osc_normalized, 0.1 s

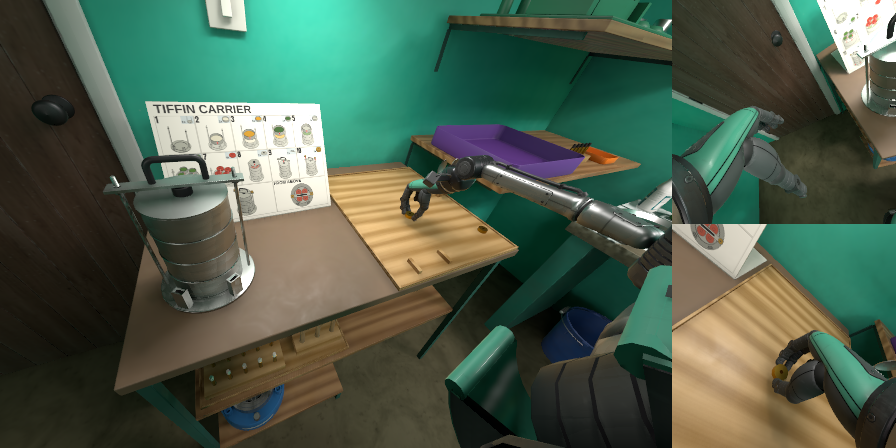R 479 -595 47, -1 1 -100, 99 -14 -1, 19, tips 15 29 124, 24 64 125, 6 63 125, -9 40 61, -21 39 55. L 458 243 282, 0 0 -100, -100 0 0, 96, tips 15 12 123, 21 -106 124, 4 -106 125, -13 -107 122, -28 -104 102. Base. Head -35 29. Camera 163 -53 438, 60 -50 -63, -56 -82 12

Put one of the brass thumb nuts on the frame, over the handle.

[0.016, 0.106, 0.075, 0.000, -0.001, 0.063, 0.91, 0.000, 0.000, 0.000, 0.000, 0.000, 0.000, 0.000, 0.000, 0.000, 0.000, 0.000, -0.008, 0.000, 0.000, 0.000, 0.000, 0.000, 0.000, 0.000, 0.000, 0.000, -1.00, 0.000, 0.000, 0.000, 0.000, 0.000, 0.000, 0.000, 0.000, 0.000, 0.000, 0.000, 0.000, 0.000, 0.000, 0.000, 0.000, 0.000, 0.000, 0.000, 0.000]
